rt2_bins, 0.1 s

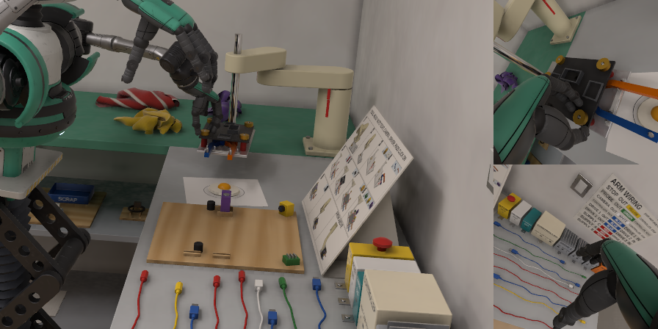R 393 -472 456, 0 0 -100, 100 0 0, 96, tips 15 -12 123, 21 106 124, 4 106 125, -13 107 122, -28 104 102. L 363 428 134, 0 0 -100, -65 -76 0, 32, tips 15 -23 124, 24 -71 126, 6 -70 125, -10 -41 61, -22 -40 55. Base. Camera 566 -1638 713, -4 95 -31, 99 7 8

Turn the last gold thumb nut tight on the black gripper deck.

0 128 128 128 128 128 128 0 128 128 128 128 128 128 128 128 128 128 128 128 128 128 128 129 128 128 129 128 168 170 128 128 128 128 128 128 128 128 128 128 128 129 128 128 128 128 128 128
